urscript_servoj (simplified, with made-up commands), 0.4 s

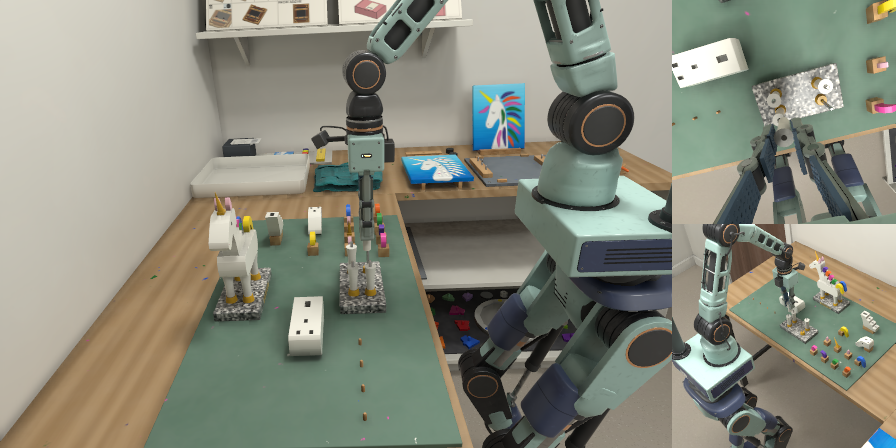R joints 0 17 5 121 -2 42 5, 426 31 173, 0 0 -100, 1 -100 0, 21. Torso joints 378. Base. Camera 453 825 547, 3 -91 -42, -100 -2 -4
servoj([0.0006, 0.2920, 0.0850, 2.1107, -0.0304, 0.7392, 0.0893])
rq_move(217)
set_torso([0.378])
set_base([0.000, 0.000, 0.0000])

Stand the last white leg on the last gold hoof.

servoj([0.1268, 0.2867, 0.0412, 2.1206, -0.0198, 0.7363, -0.0853])
rq_move(226)
set_base([0.000, 0.000, -0.0001])
